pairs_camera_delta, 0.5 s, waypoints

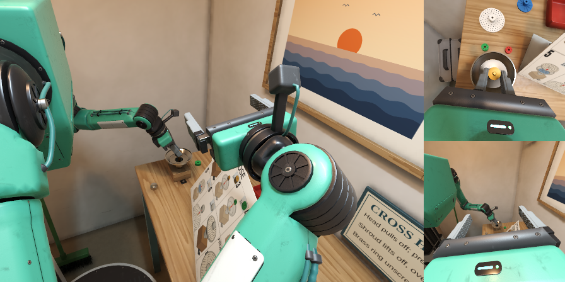R 20 -51 400, -35 -47 81, 93 -30 23, 110. L -142 42 981, 44 62 65, 37 53 -76, 27. Base. Camera 1571, 5 -83 -55

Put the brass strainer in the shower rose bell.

R: position x=+0 y=+0 z=+0 rotation rx=+0.0 ry=+0.0 rz=-0.1 | L: position x=+0 y=+11 z=+8 grip=-10 | base forward=-1 left=+0 turn_left=+0.0
